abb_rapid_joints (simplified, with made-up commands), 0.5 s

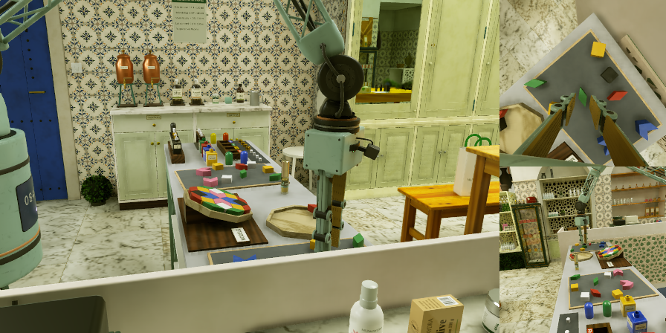R joints 24 54 94 0 33 24, 800 -336 825, 0 1 -100, -74 -67 0, 38. Torso joints 165. Camera 448 -1046 1204, 23 93 -27, 97 -24 1
MoveAbsJ [23.6,54.2,93.6,0.3,32.7,23.9], v10, fine, tool0;
g_MoveTo 38.2;
Set_torso [164.8];

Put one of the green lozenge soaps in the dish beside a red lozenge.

MoveAbsJ [23.6,55.2,93.6,0.0,31.4,24.3], v40, fine, tool0;
